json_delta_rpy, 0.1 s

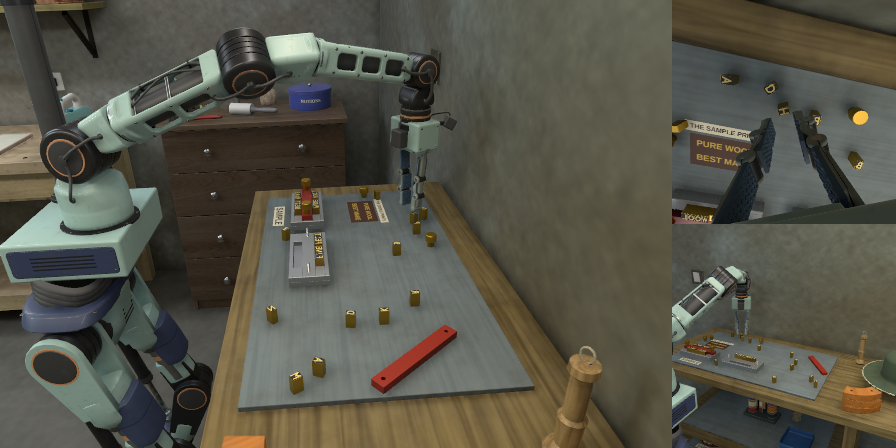R 683 83 76, -1 0 -100, 45 -89 -1, 28. Base. Camera 460 -930 517, 5 90 -44, 100 -7 -3

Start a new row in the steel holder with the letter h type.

{"arm": {"position": {"x": 0.7, "y": -0.1, "z": -0.8}}}
